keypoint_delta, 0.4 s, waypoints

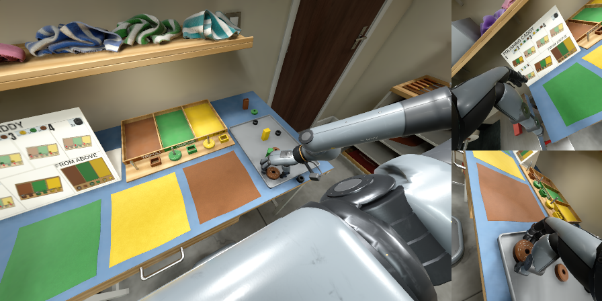R 197 552 318, -1 100 0, -93 -1 38, 54, tips 17 9 124, 27 80 125, 6 80 125, -13 40 67. L -628 287 -79, 0 100 1, 43 1 -90, 96, tips 17 13 122, 29 -106 123, 6 -107 125, -18 -107 121. Base. Head -26 52. Camera 1392, 0 78 62, 100 0 0

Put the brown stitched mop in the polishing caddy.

R500500500485500506516501494t500510499i500494499m500494498r500500498 L500500500 B500500500 E501500
